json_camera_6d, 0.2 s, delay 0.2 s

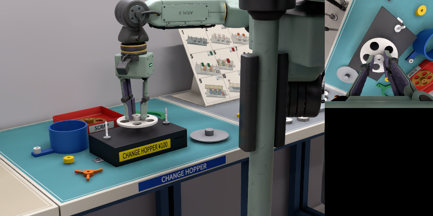R -64 8 1336, 4 96 28, -94 -6 33, 23. Base. Camera 479, -3 -96 -28
{"arm": {"position": [-0.064, 0.008, 1.336], "rotation": [-0.336, 0.272, -0.902, -0.941, -0.060, 0.332], "gripper": 0.023}, "base": [0.000, 0.000, 0.000]}

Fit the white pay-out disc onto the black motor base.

{"arm": {"position": [-0.065, 0.010, 1.335], "rotation": [-0.335, 0.274, -0.901, -0.941, -0.062, 0.331], "gripper": 0.001}, "base": [0.000, 0.000, 0.000]}
